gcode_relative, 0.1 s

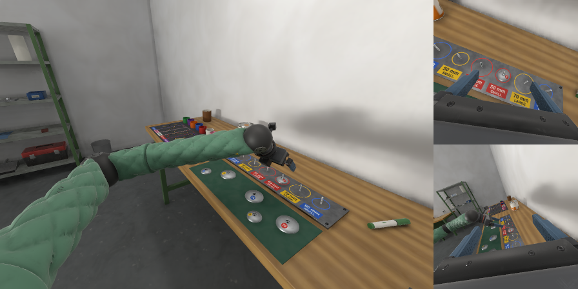R 568 -402 315, 79 61 -7, 60 -79 -11, 110. L 800 -83 120, 61 -42 -67, -57 -82 0, 110. Camera 150 16 467, 89 19 -41, 21 -98 0

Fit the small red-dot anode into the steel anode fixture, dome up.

M2
